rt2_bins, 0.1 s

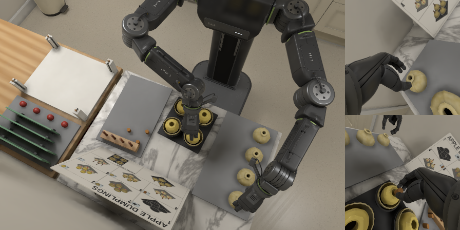R 557 50 93, 0 0 -100, 94 35 0, 10, tips 13 28 104, 20 50 105, 5 51 105, -8 36 47, -18 35 43. L 711 307 84, 0 0 -100, -94 34 0, 33, tips 12 -16 105, 20 -62 105, 5 -62 105, -8 -34 56, -18 -33 51. Base. Camera 839 145 1017, -31 -20 -93, -44 90 -5

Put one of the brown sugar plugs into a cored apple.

0 128 128 126 128 128 128 255 128 128 128 128 128 128 128 128 128 128 128 128 128 128 128 128 128 128 128 128 128 150 128 128 128 128 128 128 128 128 128 128 128 128 128 128 128 128 128 128
